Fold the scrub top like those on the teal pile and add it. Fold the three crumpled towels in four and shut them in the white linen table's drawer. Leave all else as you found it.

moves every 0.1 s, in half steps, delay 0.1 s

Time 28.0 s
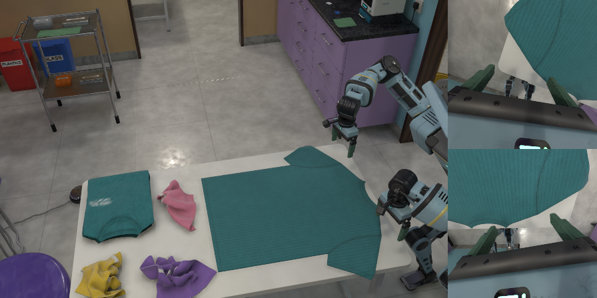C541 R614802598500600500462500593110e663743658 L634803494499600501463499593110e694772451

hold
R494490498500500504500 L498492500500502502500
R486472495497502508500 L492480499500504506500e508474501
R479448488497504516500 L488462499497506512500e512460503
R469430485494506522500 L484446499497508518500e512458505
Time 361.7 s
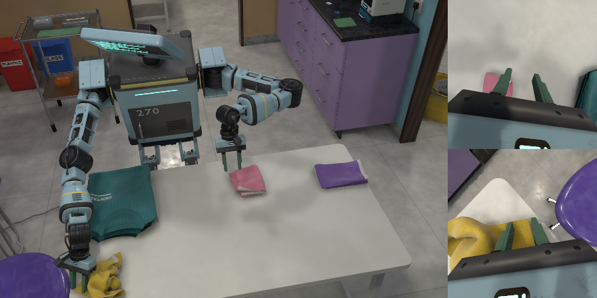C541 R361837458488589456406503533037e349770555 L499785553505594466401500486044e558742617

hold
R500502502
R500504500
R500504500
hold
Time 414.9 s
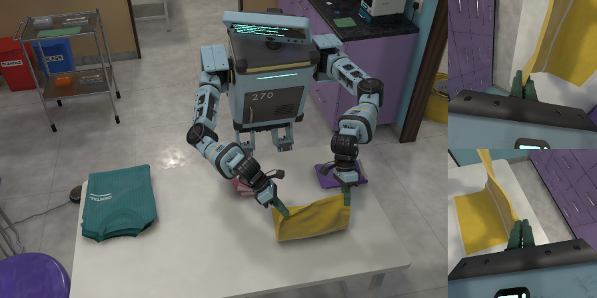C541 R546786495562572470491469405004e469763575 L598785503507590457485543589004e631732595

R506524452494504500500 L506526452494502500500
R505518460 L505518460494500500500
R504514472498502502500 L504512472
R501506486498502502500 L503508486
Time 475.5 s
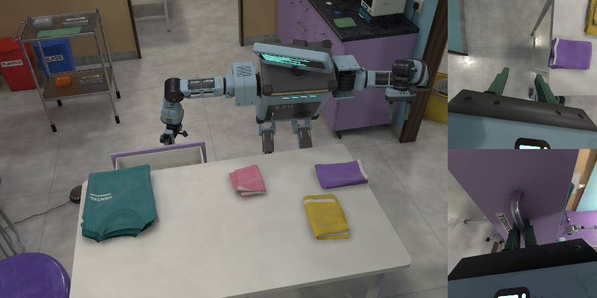C541 R407867668482520404503402479010e428784695 L676785624499593462400500502055e719779690

R502500524
R502500528
R502500526
R502500520
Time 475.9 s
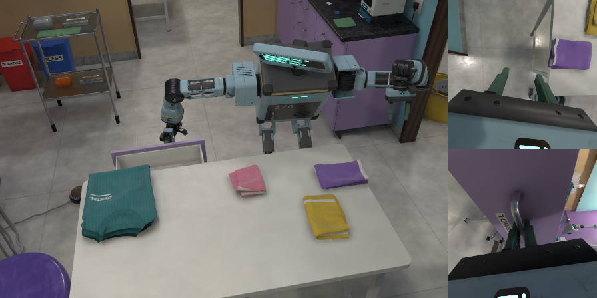C541 R407867672482520404503402479010e428785695 L676785624499593462400500502055e719779690

R503500512
hold
hold
R503500510
R503500516
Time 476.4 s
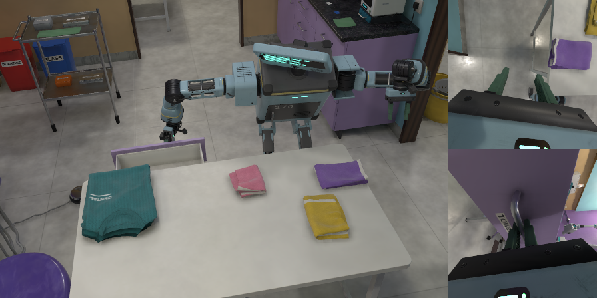C541 R406867674482520404503402479010e428786695 L676785624499593462400500502055e719779690

R502500524
R502498528
R502498526
R502498520
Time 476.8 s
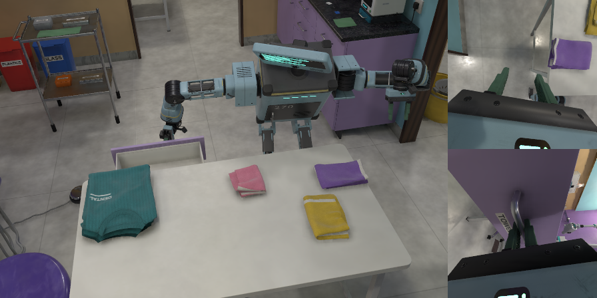C541 R406867678482520404503402479010e428788696 L676785624499593462400500502055e719779690

hold
hold
R506498504
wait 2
R505498510
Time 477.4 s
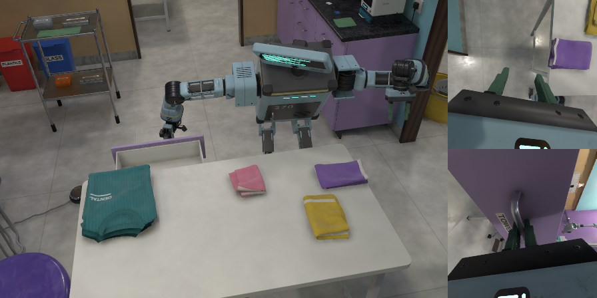C541 R405867680482520404503402479010e428789696 L676785624499593462400500502055e719779690

R503498516
R502498524
R502498528
R502498526
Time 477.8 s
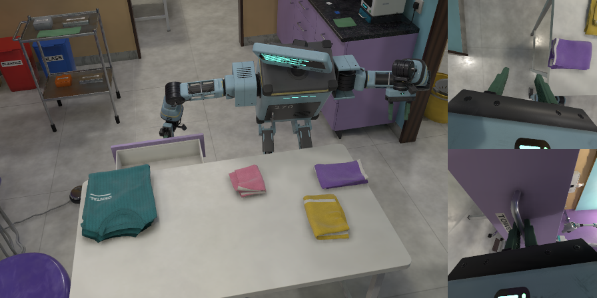C541 R405867683482520404503402479010e428790697 L676785624499593462400500502055e719779690

R502498522
hold
hold
hold
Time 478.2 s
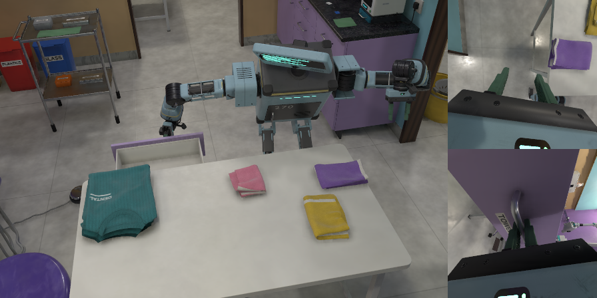C541 R404867685482520404503402479010e429792698 L676785624499593462400500502055e719779691

R505500510500500502508
R505500508500500502515
R504500504
R501500492500500500509
R499500490
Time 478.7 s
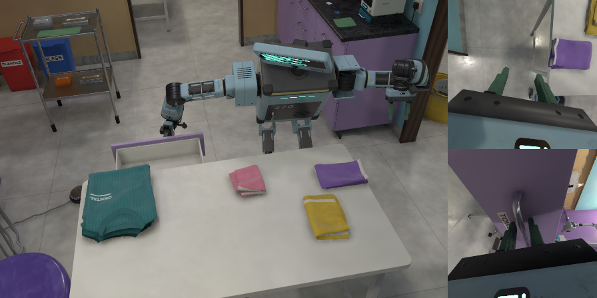C541 R405867687481520404504402479025e428792698 L676785624499593462400500502055e719779690

R498500494
hold
hold
hold
R502498504502500500504
